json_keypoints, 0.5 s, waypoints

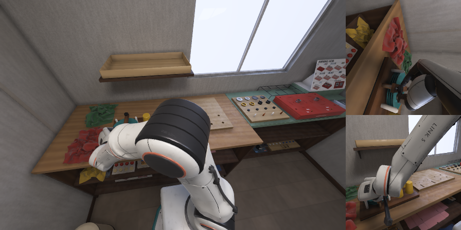R 490 416 962, 67 -37 -65, 49 87 1, 12, tips 20 44 176, 22 90 178, 9 64 89, -15 61 79, -31 59 72. Base. Head -8 45. Camera 21 147 1590, 70 -10 -70, -14 -99 0
{"arm": {"points": [409.9, 460.0, 1040.0, 482.2, 402.0, 962.1, 497.7, 429.8, 962.3], "thumb": [20.4, 43.7, 176.3], "index": [21.6, 89.6, 177.6], "middle": [9.5, 64.2, 88.8], "ring": [-14.5, 60.7, 79.4], "little": [-31.0, 59.0, 72.5]}, "base": [0.0, 0.0, 0.000], "head": [-0.141, 0.780]}

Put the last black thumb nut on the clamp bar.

{"arm": {"points": [409.3, 460.1, 1033.2, 485.1, 407.2, 956.1, 494.9, 424.7, 956.3], "thumb": [24.4, 67.7, 168.2], "index": [25.0, 67.3, 169.9], "middle": [9.4, 64.2, 88.7], "ring": [-14.0, 60.5, 79.3], "little": [-30.4, 58.9, 72.6]}, "base": [-0.1, -0.1, 0.000]}
